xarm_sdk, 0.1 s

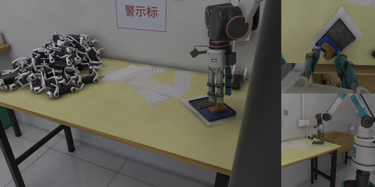R 524 -182 88, -12 -7 -99, 53 -85 0, 56. Camera -78 297 487, 84 -27 -48, -32 -95 -3
arm.set_servo_cartesian([523.9, -181.7, 88.4, -179.9, 8.1, 32.1])
arm.set_gripper_position(399)

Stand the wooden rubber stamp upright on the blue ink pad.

arm.set_servo_cartesian([525.1, -181.0, 103.1, -179.8, 8.1, 32.1])
arm.set_gripper_position(463)
